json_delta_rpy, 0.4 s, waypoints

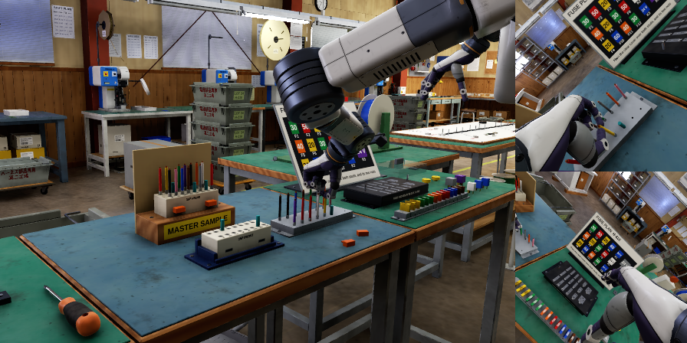R 356 -471 322, 0 0 -100, 100 0 0, 96, tips 15 -12 123, 21 106 124, 4 106 125, -13 107 122, -28 104 102. L 518 -60 67, 7 -4 -100, -90 43 -8, 0, tips 17 -37 105, 21 -53 107, 7 -44 71, -10 -41 63, -21 -39 57. Base. Camera -24 963 372, 58 -79 -20, -80 -59 2

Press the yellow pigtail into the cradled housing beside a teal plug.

{"right": {"position": {"x": -0.1, "y": 0.0, "z": 0.0}}, "left": {"position": {"x": 0.1, "y": 0.2, "z": 47.4}, "thumb": {"thumb_x": 2.0, "thumb_y": -11.9, "thumb_z": -6.6}, "index": {"index_x": 0.9, "index_y": 12.0, "index_z": -7.1}, "middle": {"middle_x": 0.0, "middle_y": 0.0, "middle_z": -4.1}, "ring": {"ring_x": 0.0, "ring_y": 0.0, "ring_z": -4.0}, "little": {"little_x": 1.1, "little_y": -1.2, "little_z": -2.9}}, "base": {"forward": 0.0, "left": -0.1, "turn_left": 0.0}}
